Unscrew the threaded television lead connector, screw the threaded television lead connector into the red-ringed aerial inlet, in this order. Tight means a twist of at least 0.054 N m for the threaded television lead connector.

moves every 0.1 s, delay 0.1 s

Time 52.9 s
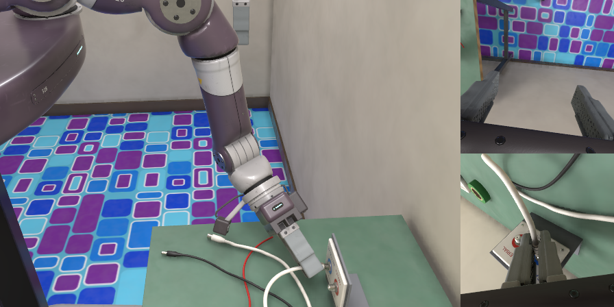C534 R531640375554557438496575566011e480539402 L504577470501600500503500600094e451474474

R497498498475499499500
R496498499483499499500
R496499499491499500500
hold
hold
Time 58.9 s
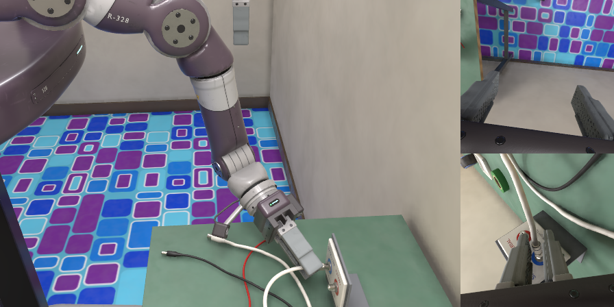C534 R531640375555554436496578562019e479544405 L503577470501600500503500600094e451474474

R501501502546500503500
R500500503545500503500
R498500502536500503500
R498499501527500502500
R500499501523500501500
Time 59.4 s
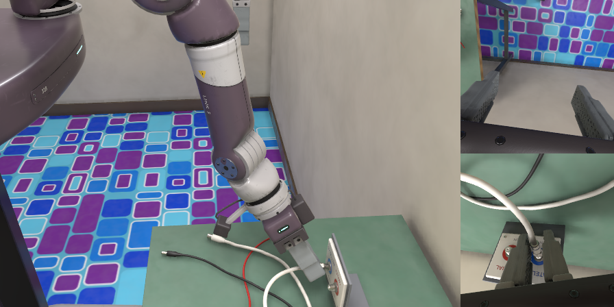C534 R531641376552584483493523597019e479528386 L504577469500600500503500600094e451474474

R500498501521500501500
R500498500522500501500
R500499501525500501500
R499500503527500502500
R498499503529499502500
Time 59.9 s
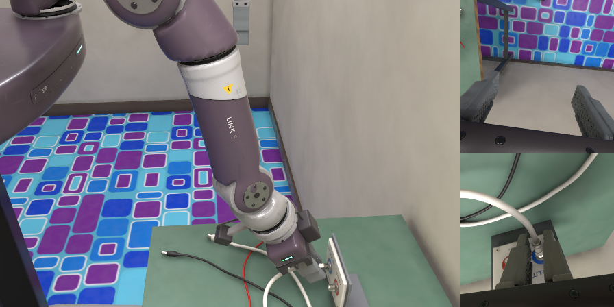C534 R531640377549585518494482598019e478527371 L504577470501600500503500600094e451474474

R499498504536499501500
R498497504542500502500
R496497503538499502500
R496497501529499501496
R497497501517499500500
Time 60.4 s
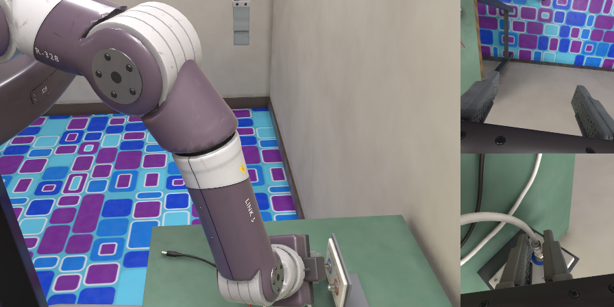C534 R531640378546560566496428569019e477541351 L504577469501600500503500600094e451474474

R498498501507500500496
hold
R499499501500500500497
hold
R499499501498500499500
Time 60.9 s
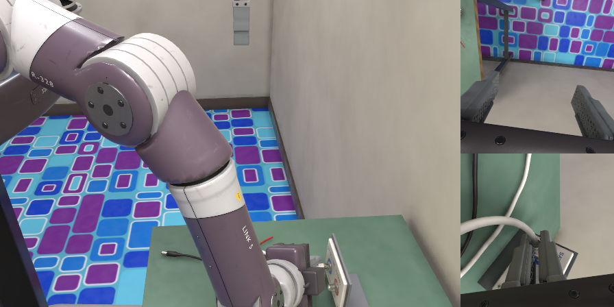C534 R530640378545553571496421561011e475548348 L504577469501600500503500600094e451474474

R499500501492500499500
R499500500484500499500
R500501500475500499500
R501501499469500498500
R501501498467499498500
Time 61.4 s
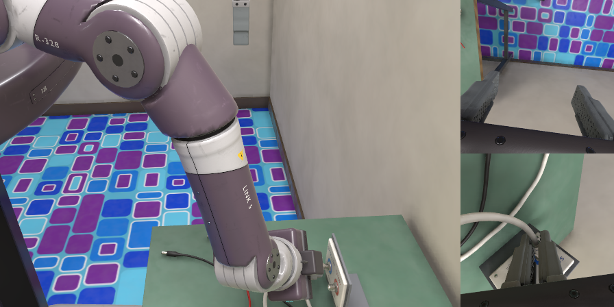C534 R530640378547571553495442582011e477538353 L504577469501600500503500600094e451474474

R502500498467499498500
R502500498471499499500
R502500498475499499500
R501499498478499498500
R501499499480499498500
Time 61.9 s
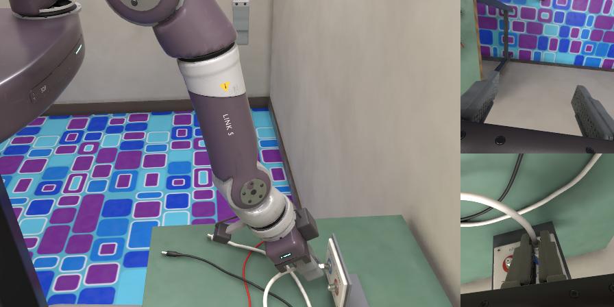C534 R530640377550586508494495600011e478527372 L504577470501600500503500600094e451474474

R501499499481499499500
R501499499481499499500
R501499499478499499500
R501499498472499498500
R501498498468499498500
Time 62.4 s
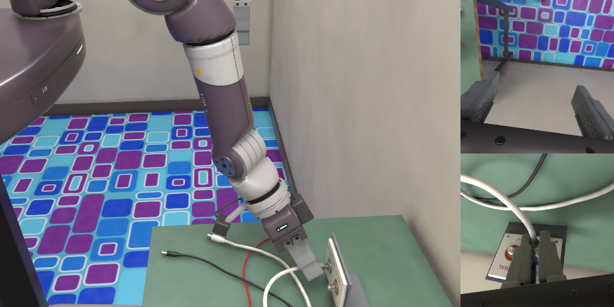C534 R531640376552581473495535594011e478528387 L504577470501600500503500600094e451474474

R501498497466499498500
R501498497466498498500
R500497498467498498500
R499497498470499499500
R497498499476499499500
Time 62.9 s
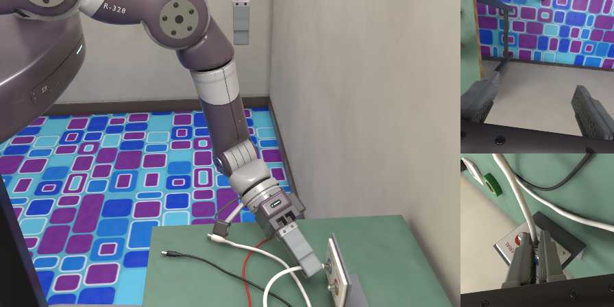C534 R531639374554544428497586550011e477550408 L504577470501600500503500600094e451474474

R496498499484499499500
hold
hold
hold
R498500500510500501508
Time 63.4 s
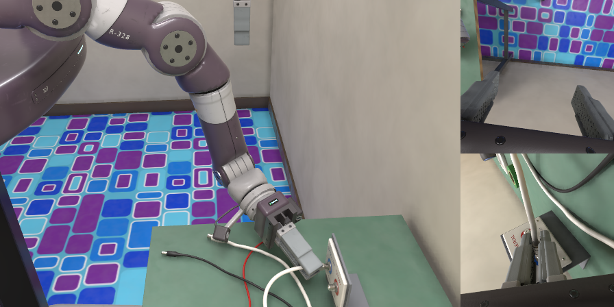C534 R531639374556532423498593537011e475557409 L504577470501600500503500600094e451474474

R500501501522500501500
R502501501534500501500
R502502501542500502500
R501502502546500503500
R500501503545500503500
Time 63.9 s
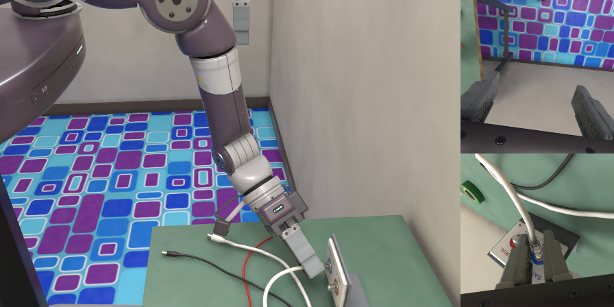C534 R531640376554573458494553585019e479533395 L504577470500600500503500600094e451474474

R498499502536500503500
R497499501526500502500
R499499501521500501500
R500498501520500501500
R500498500520500501500
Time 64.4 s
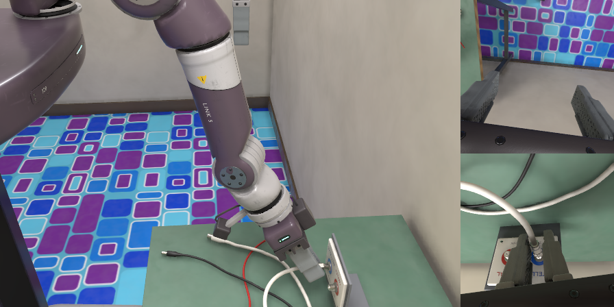C534 R531641377551586495493509599019e476527381 L504577470500600500503500600094e451474474

R500499501522500501500
R499500502525500502500
R498499503526499502500
R498499503531499501500
R499498504540500501500
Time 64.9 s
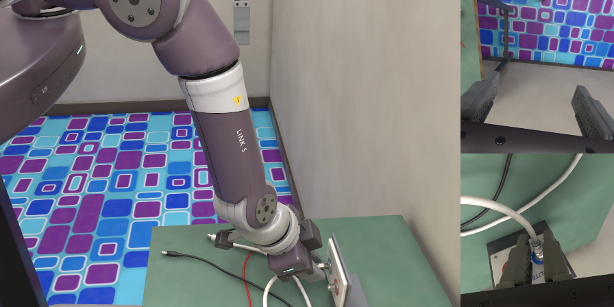C534 R531640377548582531494468594019e478528366 L504577469501600500503500600094e451474474

R497497503541500502500
R495497502534499502500
R496497502523499501496
R498498501511499500500
R499498501504500500496
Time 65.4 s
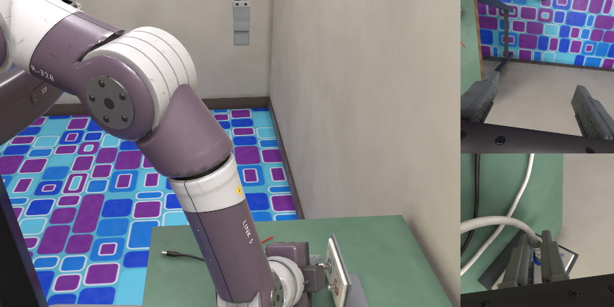C534 R530640378545554571496422562015e476546349 L504577469501600500503500600094e451474474

hold
R499499501500500500497
hold
R499499500496500499500
R499500500488500499500
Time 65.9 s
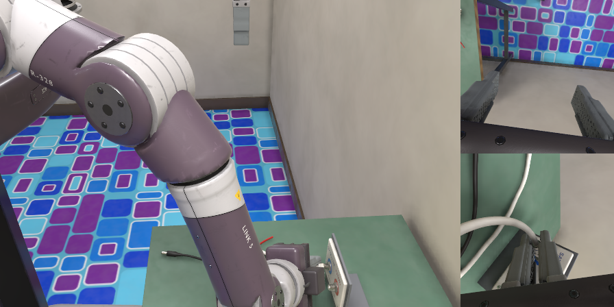C534 R530640378545555570496423563011e475547349 L504577469501600500503500600094e451474474

R500500499479500499500
R501501499472500498500
R501501498467500498500
R501500498466500498500
R501500498469499498500
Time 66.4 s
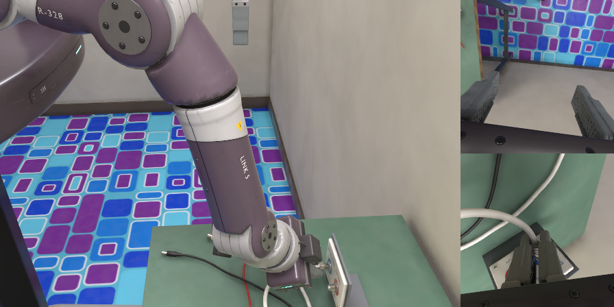C534 R530640377549581533495465594011e478530363 L503577470501600500503500600094e451474474

R501499498474499499500
R502499498477499499500
R501499498479499499500
R501498499482499499500
R501498500483499499500
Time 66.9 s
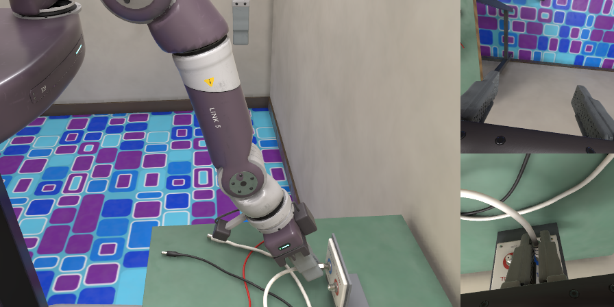C534 R530641376550587498495506600011e475527376 L504577470501600500503500600094e451474474

R501498500483498498500
R502498499479498498500
R502498498472499498500
R501498498467499498500
R501497498466499498500
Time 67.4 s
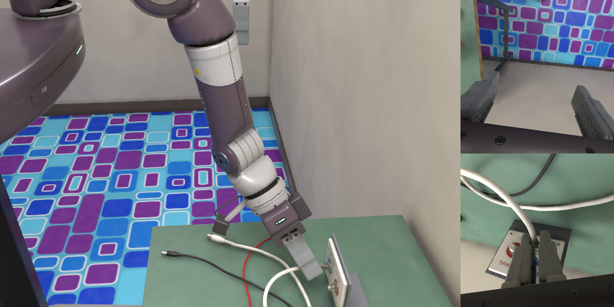C534 R530640375552576462495547588011e478530391 L504577470501600500503500600094e451474474

R501497498466499498500
R501497498466498498500
R499497498470498498500
R497497499477499499500
R496498499486499499500
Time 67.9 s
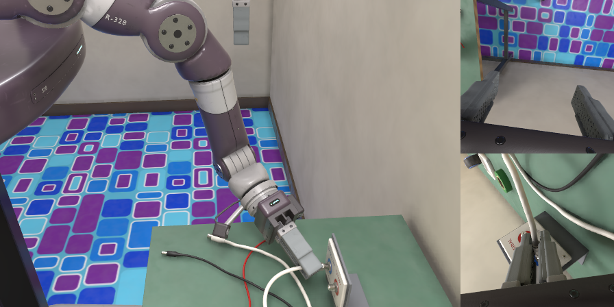C534 R531639374555539426497589545011e476551408 L504577470501600500503500600094e451474474

R496499500494499500500
R496499500
hold
R496499500500500500508
R498500500507500500500
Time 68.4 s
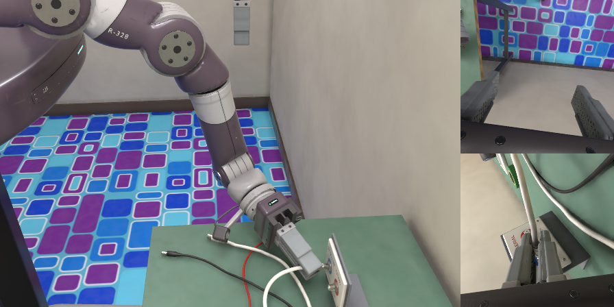C534 R531639374555532423497593537011e475557409 L504577470500600500503500600094e451474474

R500500501517500501500
R503501501528500501500
R503502501539500502500
R501502502545500502500
R500501503547500503500
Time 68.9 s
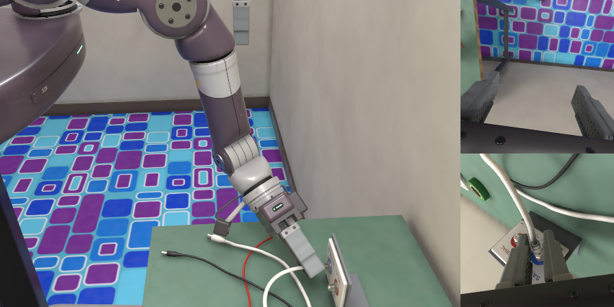C534 R531640375555565447495565576019e478541402 L504577470500600500503500600094e451474474

R498500502539500503500
R497499501527500503500
R499499501520500502500e487498474 Le501500500
R500499502518500501500
R500498501517500500500e492502478
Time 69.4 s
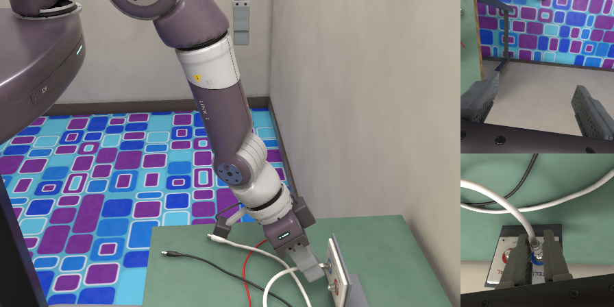C534 R531641377551586491494514599019e475528382 L504577469500600500503500600094e451474474

R500499500517500501500 Le500502500
R500500501521499501500
R499500502525499501500
R498498503527499501500
R498499504532500501500
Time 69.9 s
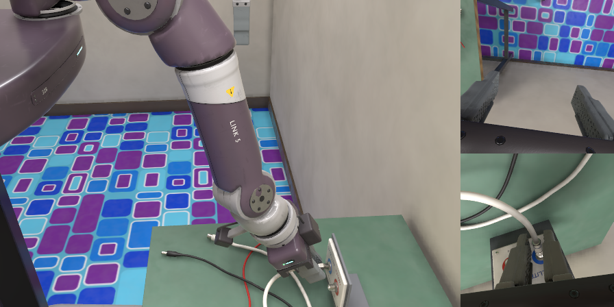C534 R531640377549583527494473596019e477529365 L504577469501600500503500600094e451474474

R498498505540500502500
R497497504540499502500
R496497502534499502500
R497497501523499501496
R497498501511499500500
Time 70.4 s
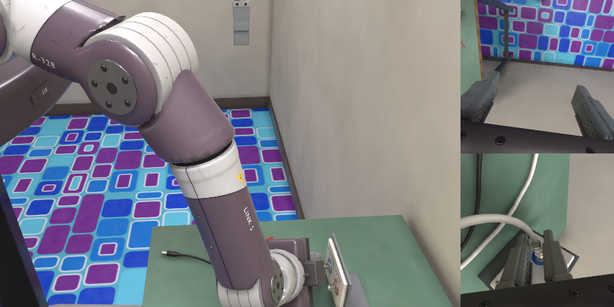C534 R530640378545558568497425566016e476543350 L504577469501600500503500600094e451474474

R498498502504500499496
hold
R499499501500500500497
hold
R499499501496500499500
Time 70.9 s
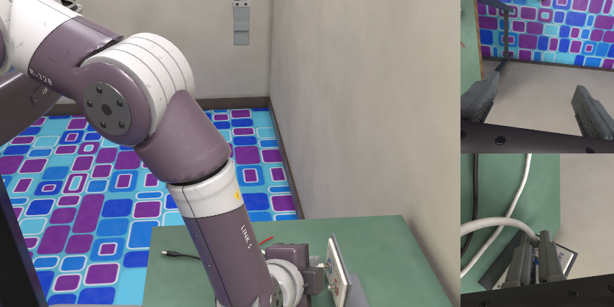C534 R530640378545554571496421562011e475548348 L504577469501600500503500600094e451474474

R499500500488500499500
R500500500479500499500
R501501499472500498500
R501501499468499498500
R502500498466499498500
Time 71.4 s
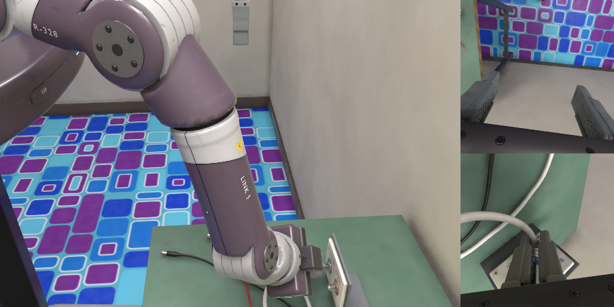C534 R530640377548576544495453588011e478533358 L503577470501600500503500600094e451474474

R502500498468499498500
R502499498473500498500
R502499498476500499500e486499531 Le500499500
R502499498479500499500
R502499499482500498500e486506523 Le500499500
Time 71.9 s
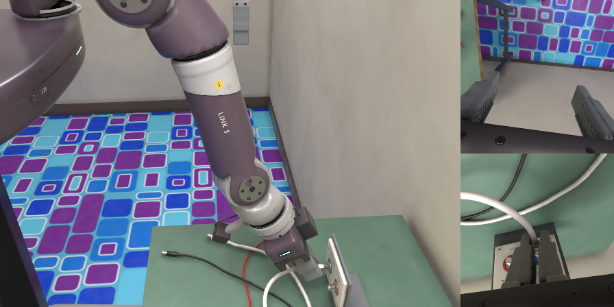C534 R530641376549587505494497600011e475527373 L504577470500600500503500600094e451474474

R502499500484500498500
R501499499484500499500
R501499499483500499500
R502499498476500498500
R502498497469500497500
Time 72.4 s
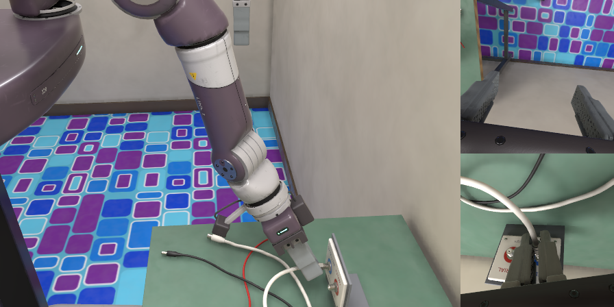C534 R530640376551583479494528596011e474528384 L504577469501600500503500600094e451474474

R501498497465500498500
R501497497464500498500
R501497498465500497500
R500497498466499497500
R500497498471499497500
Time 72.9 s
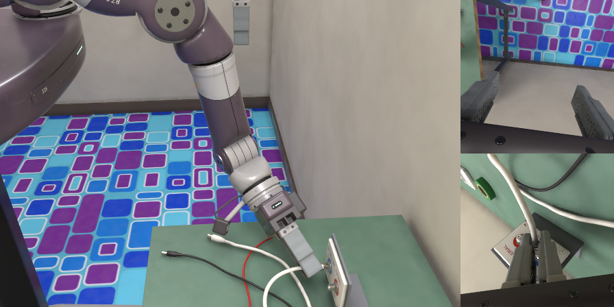C534 R531640375554553434495579561011e477542403 L504577470501600500503500600094e451474474

R500497499478500498500
R500498499488500499500
hold
hold
R499499500499500499500
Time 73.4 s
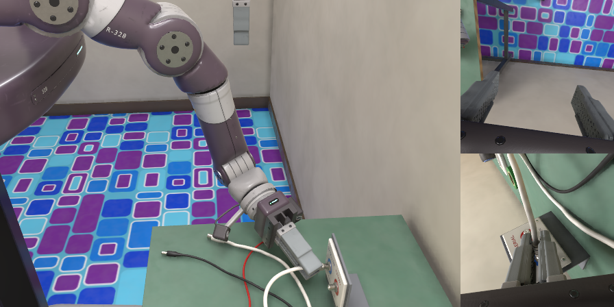C534 R531639374555533423497593538011e474557409 L504577470501600500503500600094e451474474

R498499500496500499500
R496499499493500500500
R496498499495499500500
hold
hold
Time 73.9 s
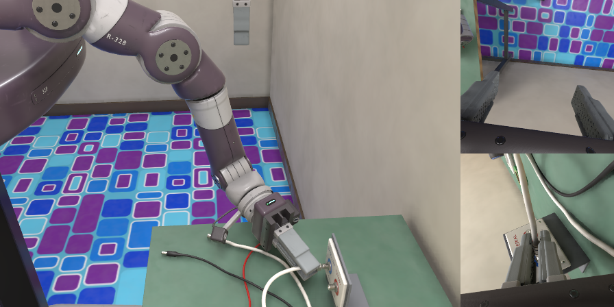C534 R530639374556527421497595531011e474560410 L504577470500600500503500600094e451474474

hold
hold
R497499500
R494499499501500500500
R494499496502500500500
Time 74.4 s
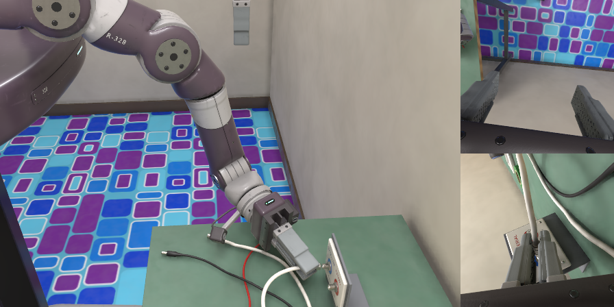C534 R529639374556527422497595531011e473560410 L504577470500600500503500600094e451474474

R496499491502501500500
R498499483503501500500
R500500477503500500500
R502500479503500500500
R502499486502500500500
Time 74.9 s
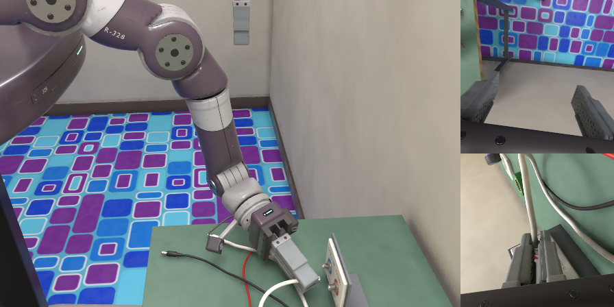C534 R529639366555531423497593536011e475557405 L504577470501600500503500600094e451474474

R502499493
R502499498
R501499500
hold
hold
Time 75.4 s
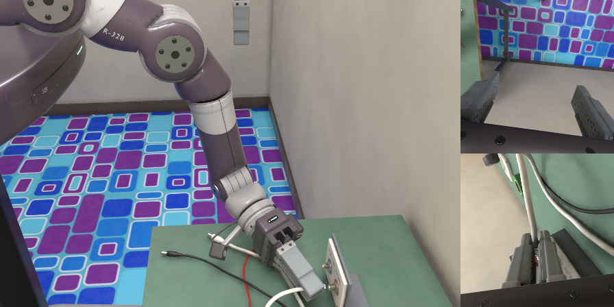C534 R530639364555532423497593537011e476556402 L504577470501600500503500600094e451474474

R501499500
R502499500
R502499500
R502499500
R502499500
R502499500
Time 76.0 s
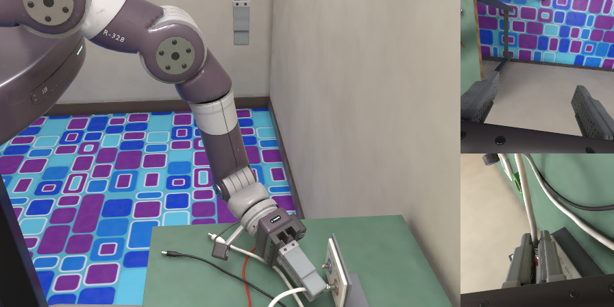C534 R532639364555532423497593537011e477556402 L504577470501600500503500600094e451474474

hold
hold
hold
R501499500506500500500
R501500501513500500500
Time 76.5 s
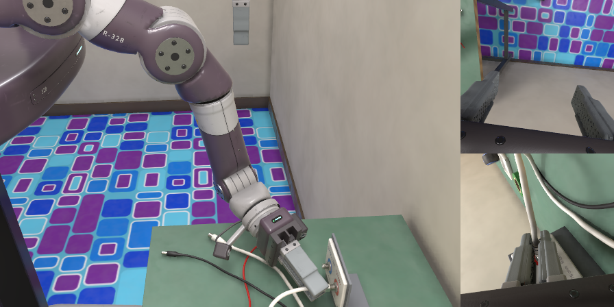C534 R532639364555532423497593537011e477557402 L504577470501600500503500600094e451474474

R502500501519499500500
R502500501523499501500
R502500501524500501500
R502500502525501501500
R503500502525501501500
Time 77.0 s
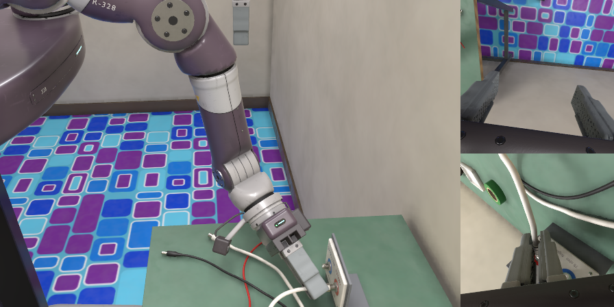C534 R531640364554558440495574567011e479541395 L504577469501600500503500600094e451474474

R503500502525500500500
R503500502525500500500
R503500503525500500500
R503499503523500501500
R503499503522500501500
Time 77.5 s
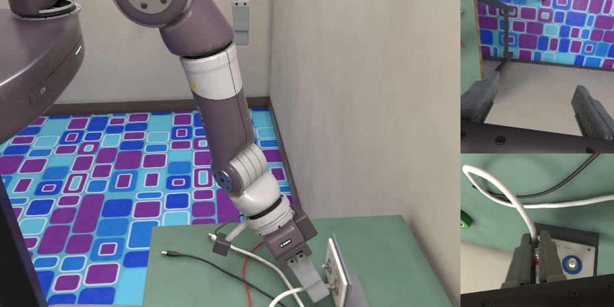C534 R531640365552581474493535594011e477529380 L504577469501600500503500600094e451474474

R502499503519501500500
R502499502516501501500
R501499501515501501500
R502498502518501500500
R502498503522501500500
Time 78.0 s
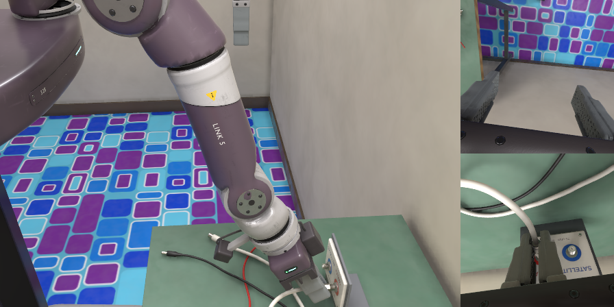C534 R531640366550587504493500600011e475528368 L504577469501600500503500600094e451474474

R502498503524500501500
R501498503524500501500
R501498504524501501500
R501498504525501501500
R501497504525501501500
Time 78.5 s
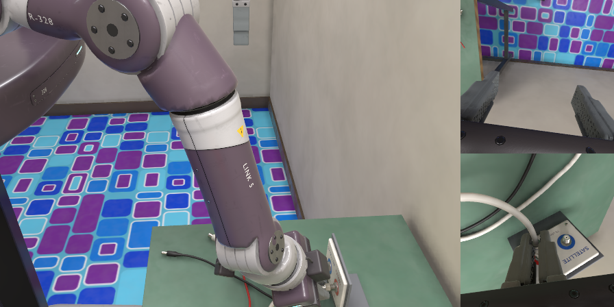C534 R531640367547578541493457590011e477533352 L504577469501600500503500600094e451474474

R500497503524501501500
R500497503521501500500
R500497503517501500500
R498497502511501500500
R495498502
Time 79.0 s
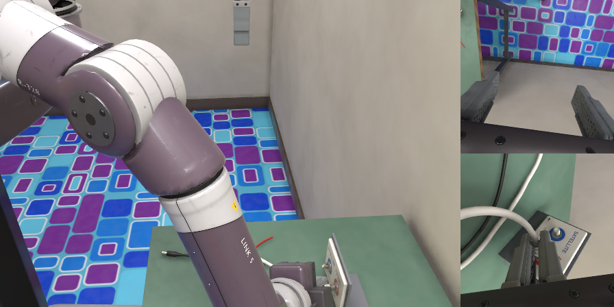C534 R531640368545555571496422563011e472550343 L504577469501600500503500600094e451474474

R494498501
hold
hold
R497499501490500500508
R500501500478500499500
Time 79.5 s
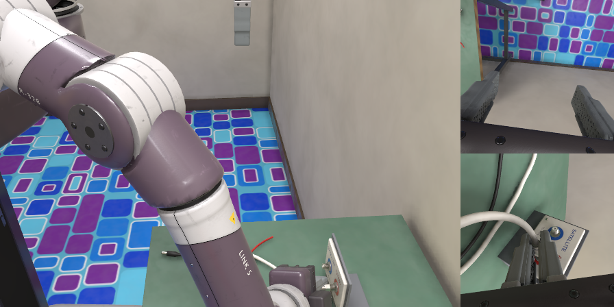C534 R531640368546553571496421562011e472550343 L504577469500600500503500600094e451474474

R502501499466500498500
R502501498459500498500
R500500498462500499500
R498500498468500500500
R498500498471500500500
